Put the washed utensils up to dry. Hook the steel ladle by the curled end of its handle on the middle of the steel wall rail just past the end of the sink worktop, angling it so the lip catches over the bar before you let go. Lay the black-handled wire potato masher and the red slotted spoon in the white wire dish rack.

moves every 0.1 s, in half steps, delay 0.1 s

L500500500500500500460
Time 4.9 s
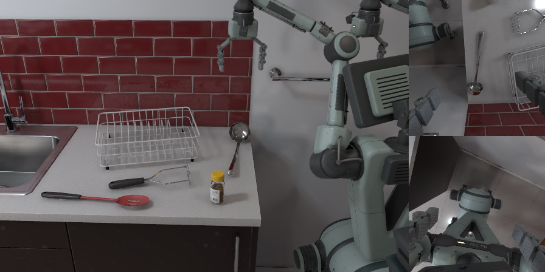C527 R627602579500600500599500516116e704575566 L529602572500600500401500485116e603581558

R510500503501500503500 L500512500500500500460
R529500505501498507500 L499530502497502501460
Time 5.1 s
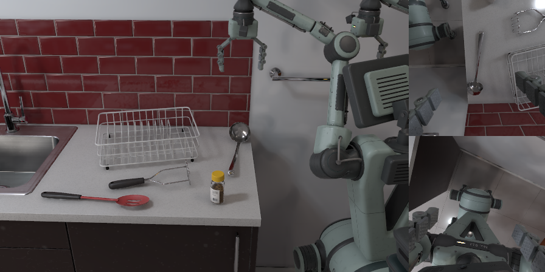C527 R628602579499600500599501516116e705575566 L528603572500600500401500485116e603581558

R556500513501496512500 L500558504495504502500
R585498518502496519500e606528502 L499588506493506501500e529526528
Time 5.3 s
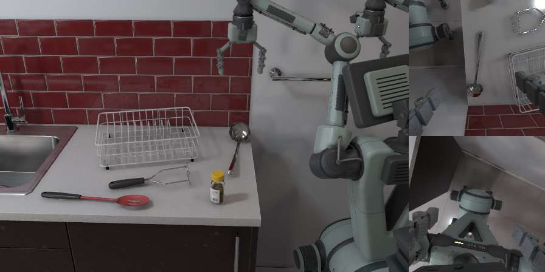C527 R633602580495600501598505517116e713577567 L528609572500600498401499486112e605583560

R606498522504496524500e631542497 L498612508488508501460e531534531
R618498523503494526500e638558493 L497598505487508503460e525532530
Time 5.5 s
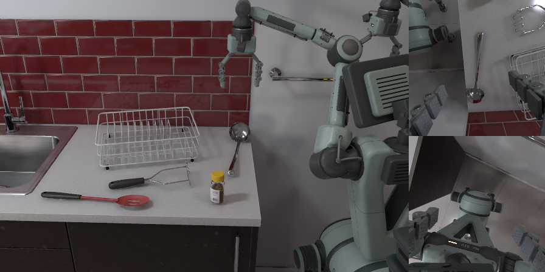C527 R645602583486599502597514519116e727581567 L528621573499600494401499489087e608586564

R589500520502496519500 L499550502493506501460
R540500509501498507500 L500512500497502501470
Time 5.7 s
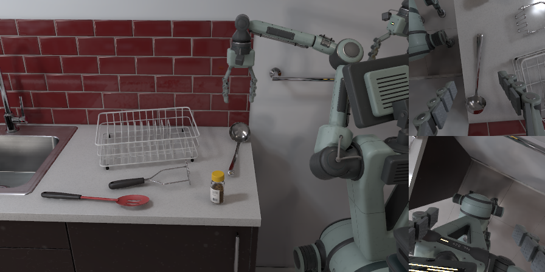C527 R656602585477597502595522520116e739587566 L528628573499600491400498492058e610589566

L496500498
hold
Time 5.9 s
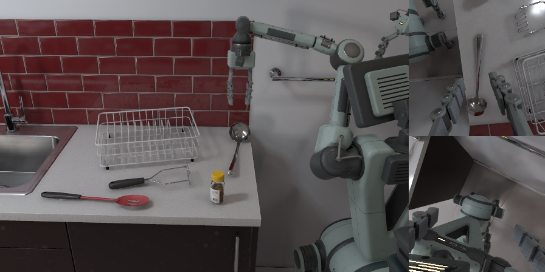C527 R657602585476597503595522521116e741588566 L528628573498600491400498491043e610589566

hold
L502498501
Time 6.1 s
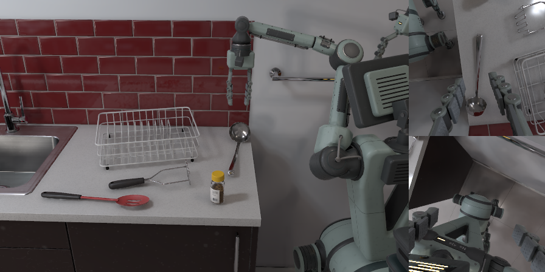C527 R657602585477597502595522521116e740588566 L528628573498600491400498491043e610589566

R498500499500500500500
hold
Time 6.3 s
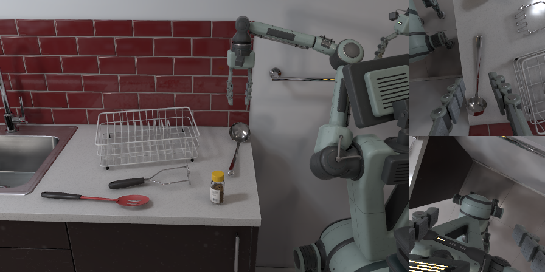C527 R656602585477597503595522521116e740588566 L528628573498600491400498491043e610589566

R500500500
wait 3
Le496518521
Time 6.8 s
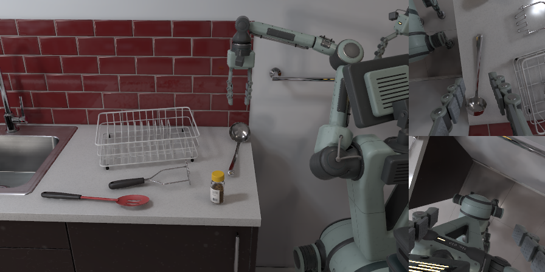C527 R656602585477597503595522521116e740588566 L528628573498600491400498491043e610589566

Le494538539
Le490544546
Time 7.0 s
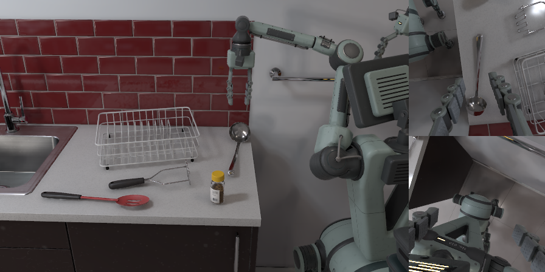C527 R656602585477597503595522521116e740588566 L528628573498600491400498491043e609593570

L500500500e487544545
Le483546543
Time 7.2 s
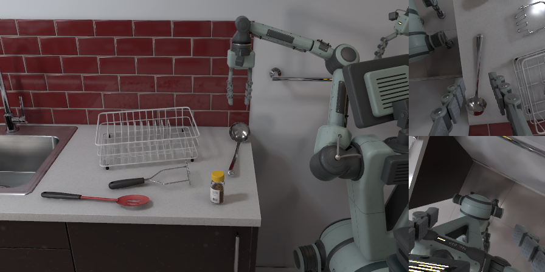C527 R656602585477597503595522521116e740588566 L528628573498600491400498491043e608597575

R504500500 L497504501498502499500e483540534
R520498505500500504500 L491516504494506499500e489522517
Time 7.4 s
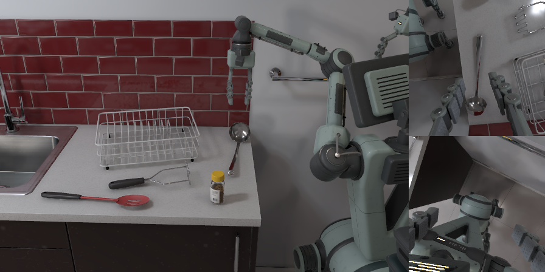C527 R656602585477597503595522521116e740588566 L528628573498600491400497491043e606602579

R540498509502498510500 L484532505488510501500e494518513
R570498513503496517500 L479554507479514501500e496530521
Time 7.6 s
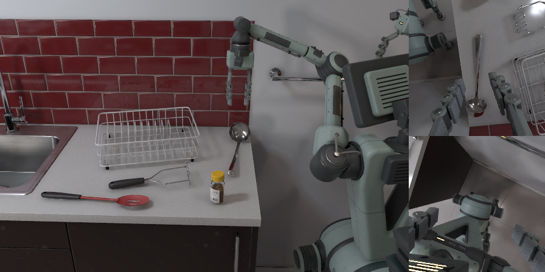C527 R659602586475597503595524521116e745591565 L526630574498599488400498495043e606604580

R593498520503496521500 L478576509473518500500
R611500524504496524500e587578479 L487594507473522500500
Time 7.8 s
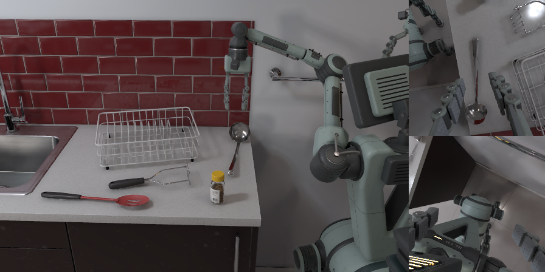C527 R668601587468595503592531523116e754598564 L524637574497598479400497501043e605609584

R614498523506494523500e579580472 L500600504475520501500e523582534
R602498520505494521500e562570475 L512590499479516501500e515626546
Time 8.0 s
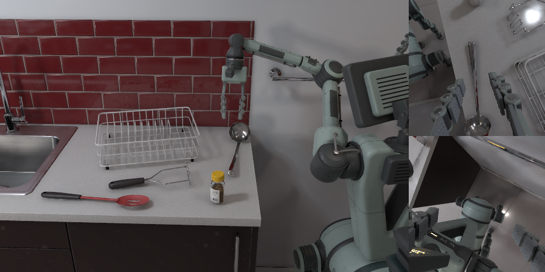C527 R680601590459591504588539525116e763607561 L523648575495595470400498509043e607617587

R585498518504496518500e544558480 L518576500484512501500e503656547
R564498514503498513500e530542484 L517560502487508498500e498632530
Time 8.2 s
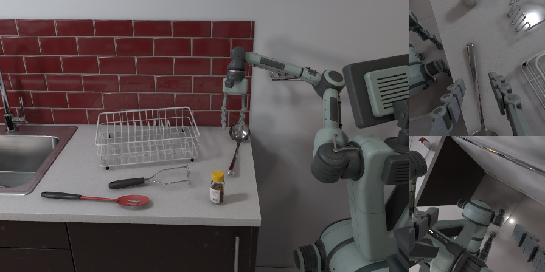C527 R691601592451587505584546528116e768614558 L524657575493593463401499515043e608634593

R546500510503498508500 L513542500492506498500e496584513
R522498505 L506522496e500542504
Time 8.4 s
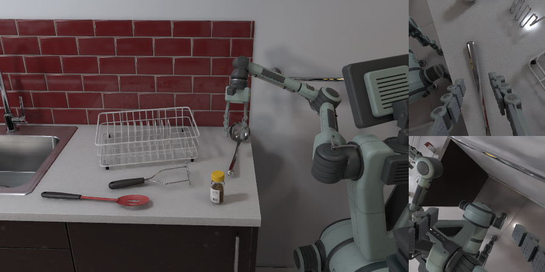C527 R698601594447584506582550529116e770618557 L526663575492591459402500518043e608644594

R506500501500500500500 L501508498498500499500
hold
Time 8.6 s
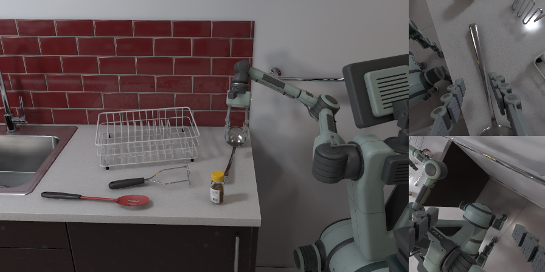C527 R700601594446584506581550530116e771618557 L527665575492591459402500519043e608646594

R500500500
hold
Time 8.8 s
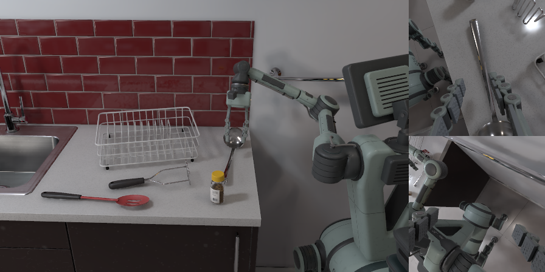C527 R699601594446584506581550530116e771618557 L527665575492591458402500518043e608646594

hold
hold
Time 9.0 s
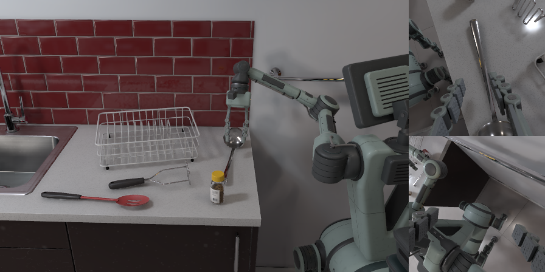C527 R700601594446584506581550530116e771618557 L527665575493591459402500518043e608646594

hold
hold
L492508485
